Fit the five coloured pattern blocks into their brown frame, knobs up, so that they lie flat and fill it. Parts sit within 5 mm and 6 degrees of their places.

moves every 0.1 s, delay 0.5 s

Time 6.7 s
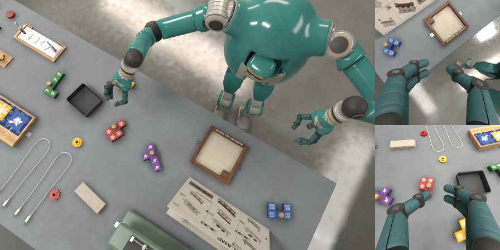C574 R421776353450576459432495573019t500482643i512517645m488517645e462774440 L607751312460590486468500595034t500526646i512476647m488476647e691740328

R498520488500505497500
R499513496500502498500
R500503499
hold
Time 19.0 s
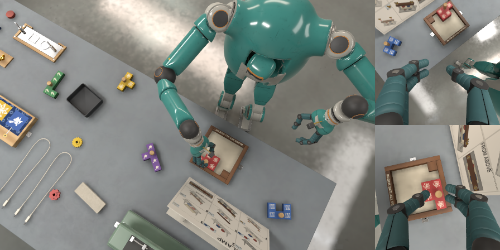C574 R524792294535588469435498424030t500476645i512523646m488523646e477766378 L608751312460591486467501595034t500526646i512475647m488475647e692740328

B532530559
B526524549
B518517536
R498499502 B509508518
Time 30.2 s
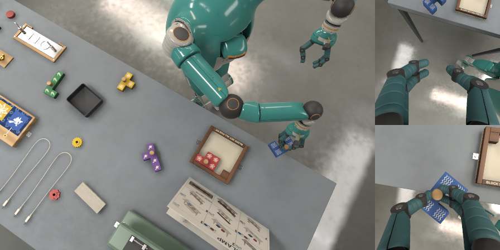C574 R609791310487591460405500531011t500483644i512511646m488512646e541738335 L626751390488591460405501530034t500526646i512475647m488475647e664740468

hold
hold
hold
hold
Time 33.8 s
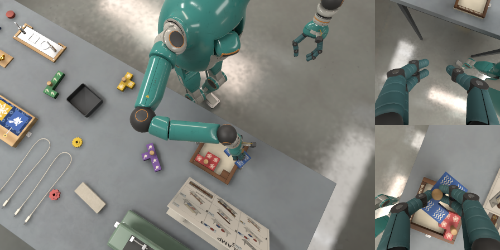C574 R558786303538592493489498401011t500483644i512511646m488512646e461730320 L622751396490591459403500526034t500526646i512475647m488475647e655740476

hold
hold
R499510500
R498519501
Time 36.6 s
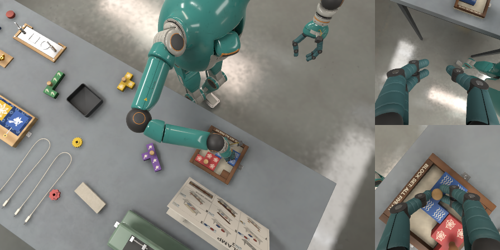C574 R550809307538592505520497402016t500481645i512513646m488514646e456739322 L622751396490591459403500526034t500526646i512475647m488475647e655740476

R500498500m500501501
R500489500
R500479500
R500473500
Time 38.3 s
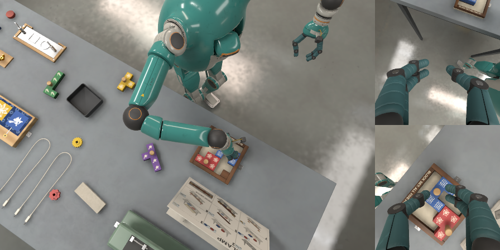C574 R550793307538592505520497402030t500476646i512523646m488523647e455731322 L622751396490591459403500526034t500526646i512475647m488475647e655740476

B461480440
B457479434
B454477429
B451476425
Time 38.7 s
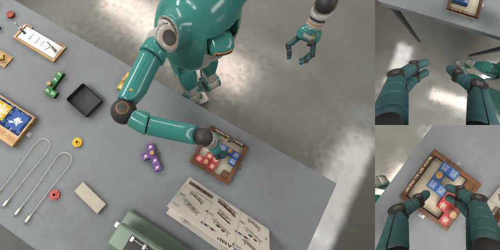C574 R538793308538593503515497401030t500476646i512523646m488523647e440731329 L614751393487591460405500531034t500526646i512475647m488475647e650740469

B449476423
B448475421
B448475421
B450476424
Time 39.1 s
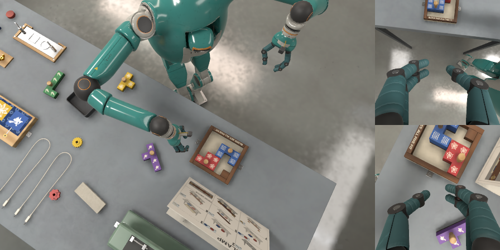C574 R492793316538592495495497400030t500476646i512523646m488523647e404731354 L583751384480591463413500549034t500526646i512475647m488475647e635740454

B451476426
B454477429
B459479436
B463481442
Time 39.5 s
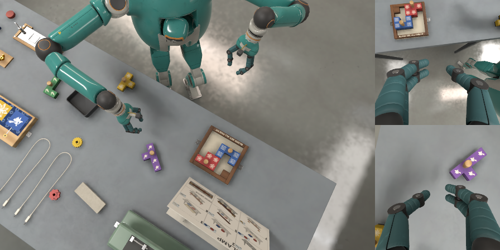C574 R447793334536592488475497403030t500476646i512523646m488523647e363731396 L550751382473591468425500566034t500526646i512475647m488475647e612740438

B467484450
B473486458
B480489468
B486492478
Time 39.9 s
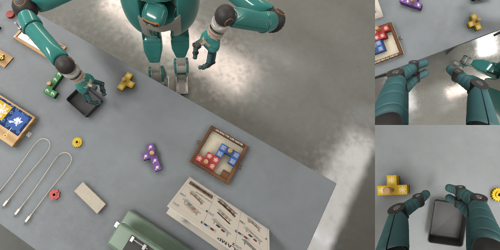C574 R397793370532592478451497413030t500476646i512523646m488523647e335731443 L509751390466591476444500583034t500526646i512475647m488475647e587740428

B492496488
hold
hold
hold
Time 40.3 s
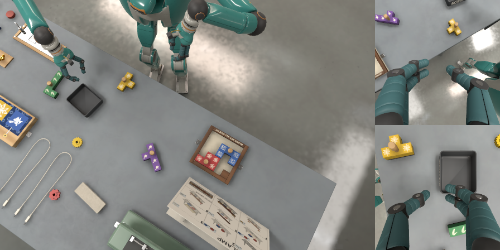C574 R374793395528592474439497421030t500476646i512523646m488523647e322731480 L488751399462591481457500590034t500526646i512475647m488475647e568740425

hold
hold
hold
hold
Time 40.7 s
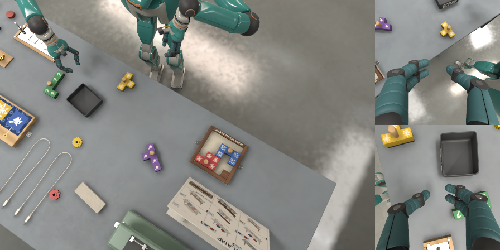C574 R366793406527592472434497425030t500476646i512523646m488523647e320731490 L480751403461591484462501592034t500526646i512475647m488475647e563740424

hold
R487496495499501499500
R473493490499502498500
R461494487499502497500
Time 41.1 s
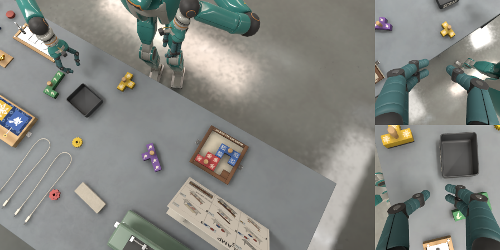C574 R366793405527592473434497425030t500476646i512523646m488523647e320731490 L480751402461591484462500592034t500526646i512475647m488475647e563740424

R453497484498502496500
R450500482498503496500
R451504482498503497500
R456510484498503497500
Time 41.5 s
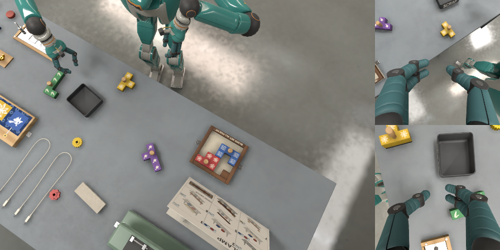C574 R362792404527592472433497426030t500476646i512523646m488523647e320731490 L480751402461591484462500592034t500526646i512475647m488475647e563740424

R465517488498503498500
R477521493498502499500
R489520496
R496513498
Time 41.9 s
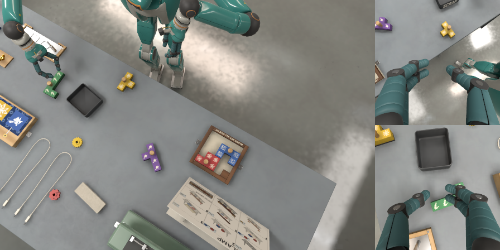C574 R345791397531590469431499428030t500476646i512523646m488523647e320733490 L480751403461591484462500592034t500526646i512475647m488475647e563740424

hold
hold
hold
R503503502t500497500i500502501m500502500
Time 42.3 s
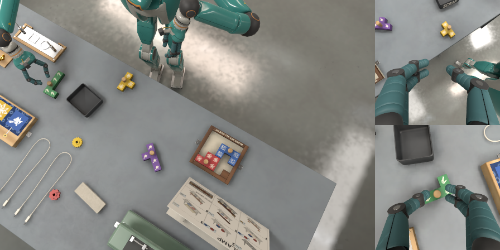C574 R329799391534588466429500430030t500476646i512523646m488523647e321739486 L480751402461591484462500592034t500526646i512475647m488475647e563740424

R505508504500499500500
R503514503t500498500i500502500
R501518501
R500519500
R500516500
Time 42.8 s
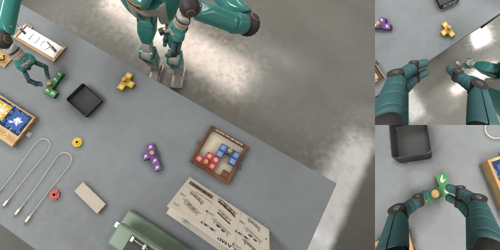C574 R328801391534588465428500430030t500476646i512523646m488523647e322740485 L480751403461591484462500592034t500526646i512475647m488475647e563740424

R499509500
R500503500
hold
hold
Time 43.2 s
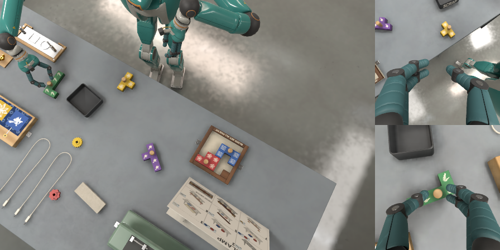C574 R330805392534588466429500430034t500474646i512525647m488525647e322743486 L480751403461591484462500592034t500526646i512475647m488475647e563740424

Rt500505500i500496500m500495500
Ri500495500m500494500
Rt500506500
Rt500506500i500495500m500494500
Rt500505500i500495500m500494500
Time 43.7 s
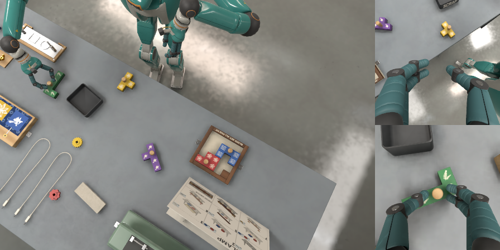C574 R330811392534588466429500430034t500474646i512525646m488525647e322745485 L480751403461591484462500592034t500526646i512475647m488475647e563740424

Rt500505500i500495500m500494500
Rt500501500i500495500m500494500
Ri500495500m500499499
Ri500495500
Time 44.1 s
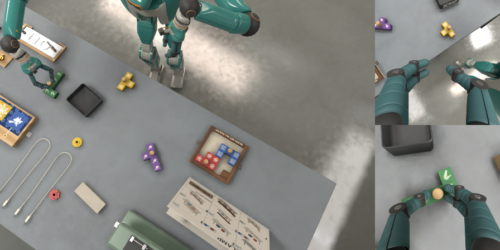C574 R330811392534588466429500430024t500479646i512521646m488520647e322745485 L480751403461591484462500592034t500526646i512475647m488475647e563740424

Rt500503499i500499500m500497499
Rt500514495i500493497m500489497
Rt500524489i500485493m500481493
R500498500i500484493 L498501500500499500500
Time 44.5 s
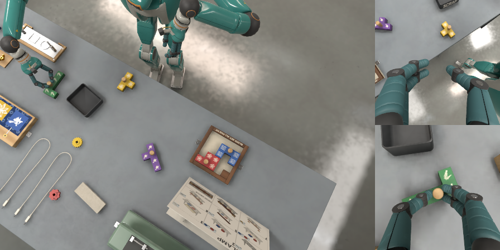C574 R330811392534588466429500430016t500482646i512516647m488515648e322745485 L480751403461591484462500592034t500526646i512475647m488475647e563740424

R500488500t500523489i500484493m500481492 L487505499500495500500
R500475500i500483493 L475511499500491500500
R499463500i500483492m500480491 L464517498500487500500
R500456500t500524488i500482492m500479491 L458523498500484500500
R500458500t500527485i500479490m500477489 L457527498500482500500
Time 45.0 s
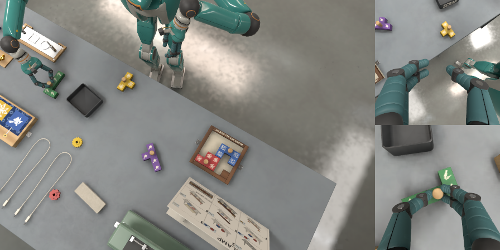C574 R330811392534588466429500430013t500484646i512514646m488514647e322745485 L480751403461591484462500592034t500526646i512475647m488475647e563740424

R501463500t500529483i500478489m500475488e499481500 L458529498499482500500
R500469500 L458530498499482500500e457508486
R500477500500500499500t500528484 L458531498500482500500e458503489
R500488500 L459532498500482500500
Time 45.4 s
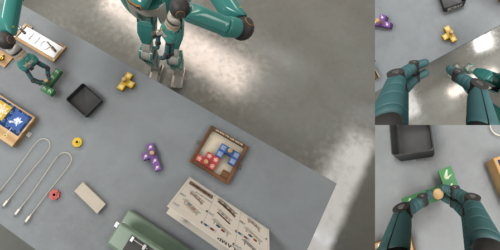C574 R330801392534588465429500430012t500485645i512513646m488514647e321740486 L470756402464591479450500587034t500526646i512475647m488475647e555741419

L459533498499482501500
L461535499500482501500
L464536499500482500500
R500499500 L470535499499484500500
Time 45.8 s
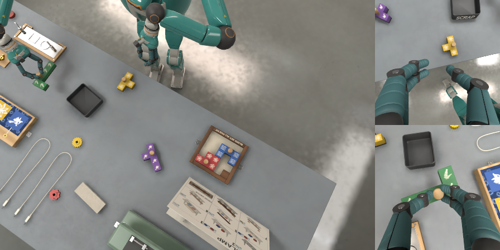C574 R330784392534588466429500430011t500485645i512513646m488513647e321732487 L451768400471591470429501570034t500526646i512475647m488475647e536745411

L477533499499486500500
L486529499500490501500
L493523500500495501500
L497513500
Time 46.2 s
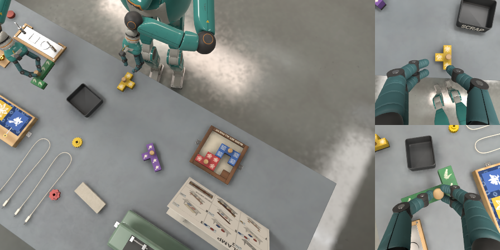C574 R330781392534587466429500430011t500485645i512513646m488513647e321731487 L434783399480591463412500548034t500526646i512475647m488475647e516751409

hold
L500500500
hold
hold
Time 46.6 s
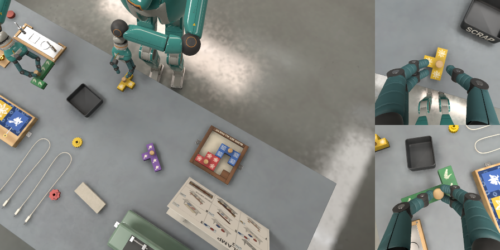C574 R330781392534587466429500430011t500485645i512513646m488513647e321731487 L423798398488591459404500529034t500526646i512475647m488475647e503757412

L498500497
L496502494
L497509496
L499517499
L500519500
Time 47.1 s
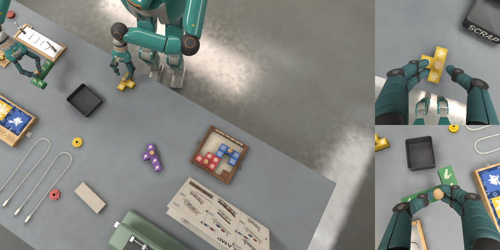C574 R330781392534587466429500430011t500485645i512513646m488513647e321731487 L422801398488591459404500527034t500526646i512475647m488475647e503759413

L501516500
L500509501
hold
L500500500
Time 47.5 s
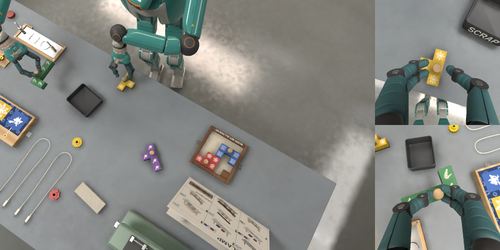C574 R330781392534587466429500430011t500485645i512513646m488513647e321731487 L421802396488591459404500527034t500526646i512475647m488475647e502759413

hold
Rt500527485i500477488
hold
Lt500494500i500506500m500506500
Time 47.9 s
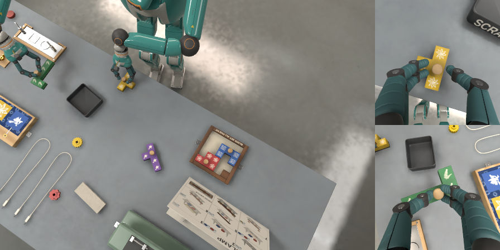C574 R330781392534587466429500430011t500485645i512513646m488513647e321731487 L422809396488591459404500527034t500526646i512475647m488475647e502763414

hold
Lt500494500
Lt500494500i500506500m500506500
Lt500494500i500506500m500506500
Lt500494500i500506500m500506500
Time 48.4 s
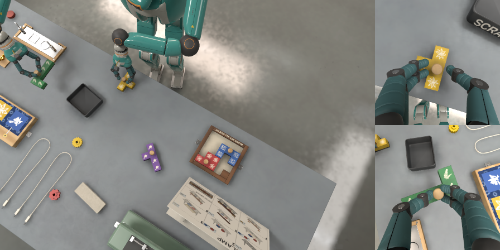C574 R330781392534587466429500430011t500485645i512513646m488513647e321731487 L421809396488591459404500527034t500526646i512475647m488475647e502763414

Lt500499500i500506500m500503500
Lt500498499i500502499m500502499
Lt500487494i500509496m500510496
Lt500475488i500517492m500518492
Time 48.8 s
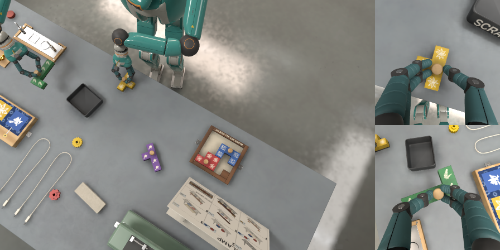C574 R330781392534587466429500430011t500485645i512513646m488513647e321731487 L421809396488591459404500527019t500518646i512482647m488482647e502763414

Lt500469482i500523489m500524489
Lm500524489
L500493500t500471484
L500481500t500472484
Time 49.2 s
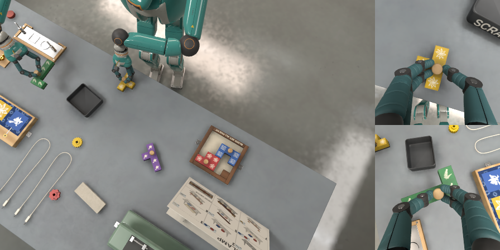C574 R330781392534587466429500430011t500485645i512513646m488513647e321731487 L421809396488591459404500527015t500517646i512486647m488484647e502763414

L500471499i500523489e497489496
L500465500
L500467500
L500473500
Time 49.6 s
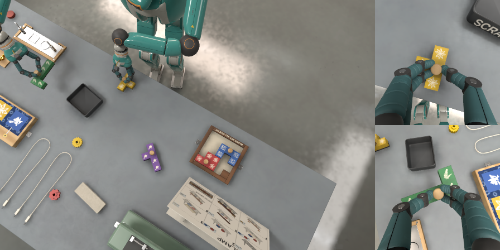C574 R330781392534587466429500430011t500485645i512513646m488513647e321731487 L421809396489591459404500527011t500514645i512487646m488485647e502763414

L500482500e498485496
L500492500e499490497
Le499496499
hold
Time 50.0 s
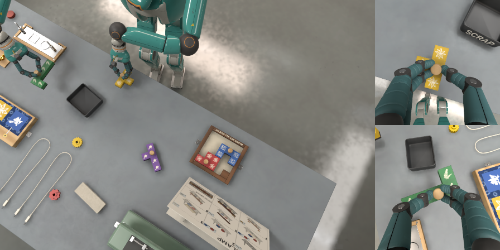C574 R330781392534587466429500430011t500485645i512513646m488513647e321731487 L422798396488591459404500527011t500514645i512487646m488485647e502758412

hold
B500501500
B501503500
B502506500
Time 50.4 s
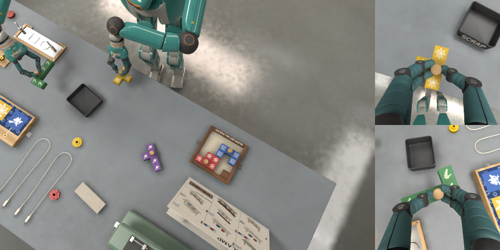C574 R330781392534587466429500430011t500485645i512513646m488513647e321731487 L421789396488591459404500527011t500514645i512487646m488485647e501752411

B503510500
B505513499
B506516499
B506519499
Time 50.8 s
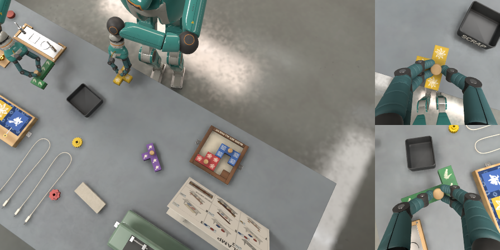C574 R330781392534587466429500430011t500485645i512513646m488513647e321731487 L422790396488591459404500527011t500514645i512487646m488485647e501752411

B507522499
B508524499
B509526499
B510529499
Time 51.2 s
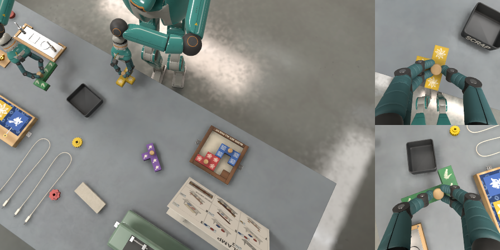C574 R333781390534587466429500430011t500485645i512513646m488513647e324731485 L425790394488591459404500527011t500514645i512487646m488485647e504752408

B511531499
B511533499
B511535498
B512536498
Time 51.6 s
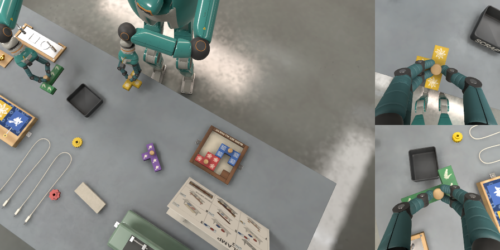C574 R343781385534587465429500430011t500485645i512513646m488513647e333731480 L434790389488591459404500528011t500514645i512487646m488485647e513752403

Lt500473485m500525488 B512537498
B513538499
B513538499
B513538498
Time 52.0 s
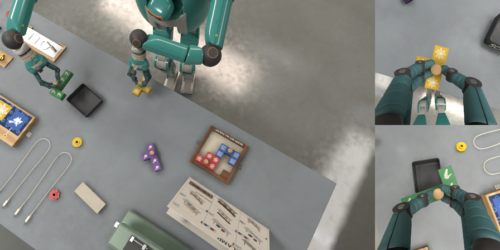C574 R355781378534587465428500430011t500485645i512513646m488513647e345731473 L447790381488591459404500528011t500514645i512487646m488485647e525752396

B513539498
B513538498
B513538499
B512537499
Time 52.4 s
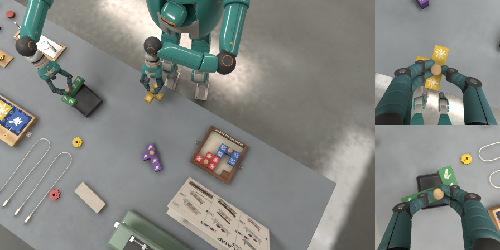C574 R370781369534587465428500431011t500485645i512513646m488513647e360731465 L461790372488591459404500529011t500514645i512487646m488485647e539752387

B512536498
B511534498
Rt500527486i500476487 B511532499
B510530499
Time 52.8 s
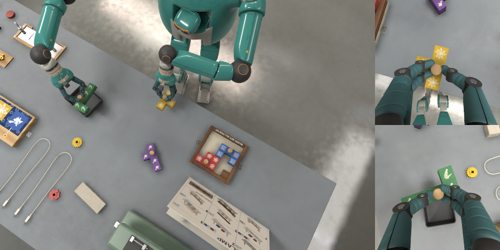C574 R384781361534587465428500431011t500485645i512513646m488513647e375731457 L476790363488591459404500529011t500514645i512487646m488485647e554752377

B510529499
B509527499
B508524499
B507521499
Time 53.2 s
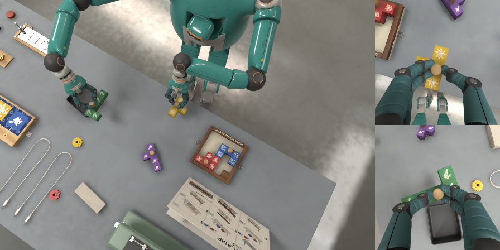C574 R398781353533587465427500431011t500485645i512513646m488513647e390731449 L490790355487591460404500530011t500514645i512487646m488485647e568752368

B506518499
B505515499
B504512499
B503509500
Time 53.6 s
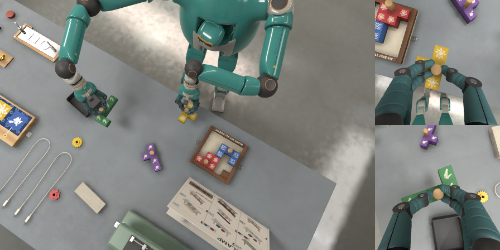C574 R409781346533587465427500432011t500485645i512513646m488513647e401731442 L501790348487591460405500530011t500514645i512487646m488485647e579752361

B502506500
hold
hold
hold
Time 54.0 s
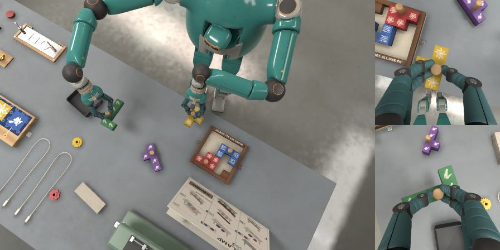C574 R415781343533587465427500432011t500485645i512513646m488513647e408731438 L507790344487591460405500530011t500514645i512487646m488485647e586752357

L506495490
L514490477500500499500
L520488467501501499500
L523488462501501499500
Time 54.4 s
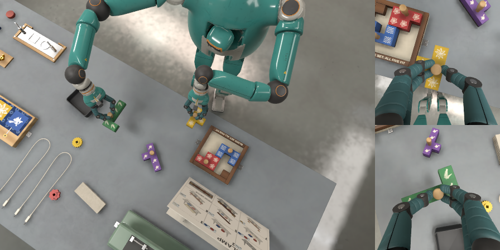C574 R417781341533587465427500432011t500485645i512513646m488513647e411731436 L509790343487591460405500530011t500514645i512487646m488485647e589752355

L525491458
L526493457500500499500
L527497456501501498500
L526498456
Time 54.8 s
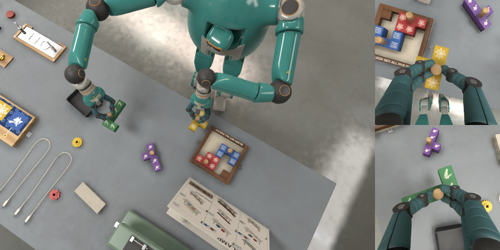C574 R417781342533587465427500432011t500485645i512513646m488513647e411731436 L513787336488591460405501530011t500514645i512487646m488485647e592750354

L526501457500500499500
L526504459500500499500t500474486i500524488
L523510463500501498500
L518515470
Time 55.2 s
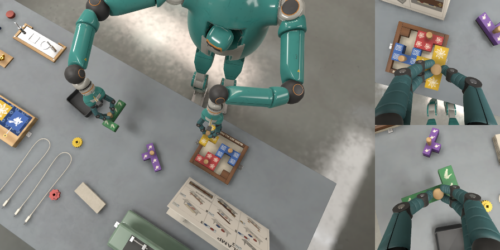C574 R417781342533587465427500432011t500485645i512513646m488513647e411731436 L524783318489591461405502531011t500514645i512487646m488485647e602746352

L511520481
L506519490
L502512497500500500500
hold
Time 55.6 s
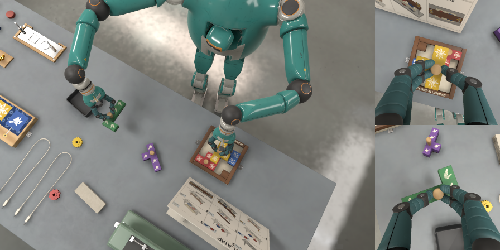C574 R417781342533587465427500432011t500485645i512513646m488513647e411731436 L536784299491592462405503532011t500514645i512487646m488485647e608743352

hold
hold
L501508499
L502515499
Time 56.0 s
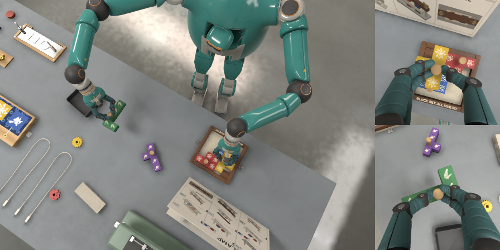C574 R417781341533587465427500432011t500485645i512513646m488513647e411731436 L541792292491592462406505533011t500514645i512487646m488485647e609746352

L501517499
L500513500
L500508500
hold
hold
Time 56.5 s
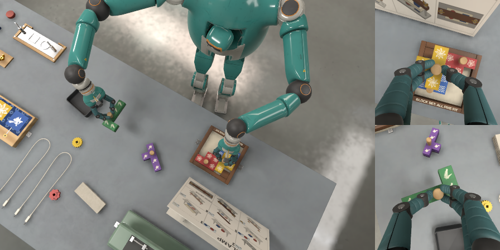C574 R417781342533587465427500432011t500485645i512513646m488513647e411731436 L541794292491592462406504533011t500514645i512487646m488485647e609747353

hold
L500500500
L500502500499500500500
L500506500
